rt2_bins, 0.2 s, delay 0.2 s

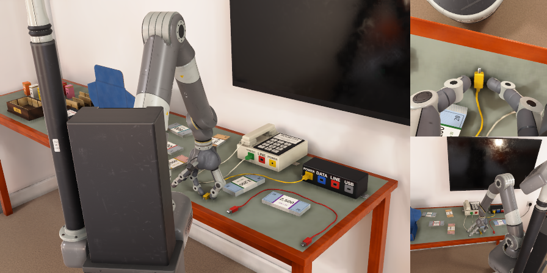R 449 -100 24, 0 -1 -100, 45 89 -1, 27, tips 0 -25 176, 30 125 157, 0 24 178, -30 124 157. Base. Camera -1084 -354 905, 91 15 -40, 14 -99 -5

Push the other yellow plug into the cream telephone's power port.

0 128 128 128 128 128 128 233 128 130 128 128 128 128 128 127 128 128 128 128 128 128 128
